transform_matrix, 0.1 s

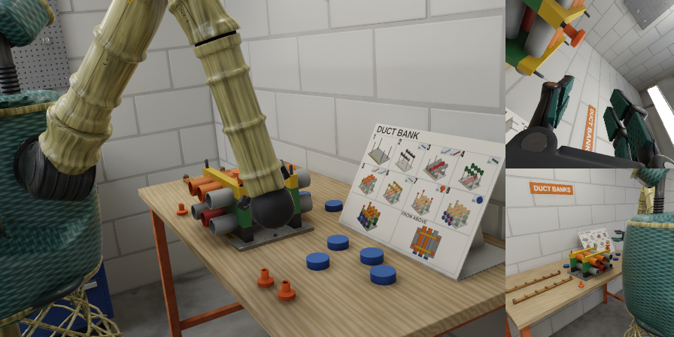R 463 -438 261, 56 81 19, -44 9 90, 58. Base. Camera -203 -1313 526, 57 78 -25, 79 -61 -10
matrix: -0.708 -0.436 0.556 0.463 0.580 0.090 0.810 -0.438 -0.403 0.895 0.189 0.261; gripper: 0.058
base: 0.000 0.000 0.000

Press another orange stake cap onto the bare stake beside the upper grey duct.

matrix: -0.727 -0.202 0.656 0.444 0.673 -0.022 0.740 -0.456 -0.135 0.979 0.152 0.261
